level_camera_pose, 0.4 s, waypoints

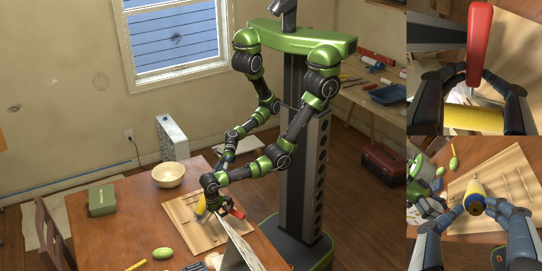R -36 1242 1669, -52 63 -58, -33 47 82, 38, tips 0 -28 145, 12 27 147, -12 27 147. L 7 1307 1499, 48 74 47, -49 67 -56, 23, tips 0 20 144, 12 -20 146, -12 -20 146. Base. Camera 2166, -4 51 86, 100 8 0
R491810667448563442467547582038t500500500i500500500m500500500 L502827625548574547451567444023t500500500i500500500m500500500 B500500500

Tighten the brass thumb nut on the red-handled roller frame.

R491811667448563443418481554038i500500499 L502827625548574548451568445009t500474489i500524490m500525488
